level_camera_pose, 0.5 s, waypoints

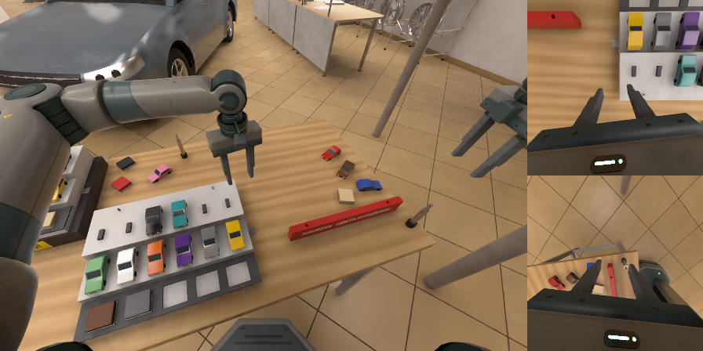R 516 362 369, -1 100 0, 1 0 -100, 64. L -71 459 408, 0 100 -1, -91 0 -42, 56. Base. Head 0 48. Camera 595, 0 75 67, 100 0 0
R629591342499600500501500400064 L482615352500600499409500458056 B500500500 E500500

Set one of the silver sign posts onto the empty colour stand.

L439611390500600500447500415056 E499500
